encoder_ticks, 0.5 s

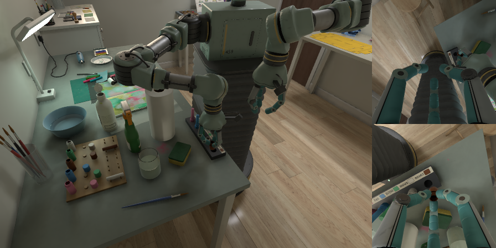R joints 84 47 -96 120 -130 95 -90, 428 -195 80, 4 6 -100, 71 -70 -1, 12, tips 0 -15 146, 12 6 146, -12 7 146. L joints 109 2 -96 79 -104 107 -31, 485 -68 268, -1 0 -100, 30 -96 0, 28, tips 0 22 147, 19 -11 147, -19 -11 146. Torso joints 324. Base. Camera 970 -395 648, -75 14 -64, 18 98 0
2998,2584,961,3418,574,3130,1026,12,0,-15,146,12,6,146,-12,7,146,3291,2066,950,2948,867,3264,1699,28,0,22,147,19,-11,147,-19,-11,146,324,0,0,2048

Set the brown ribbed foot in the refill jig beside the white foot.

2983,2567,956,3438,553,3128,1057,0,0,-5,141,1,-2,139,-1,0,140,3291,2066,950,2948,867,3264,1699,28,0,22,147,18,-11,147,-19,-11,146,324,0,0,2048
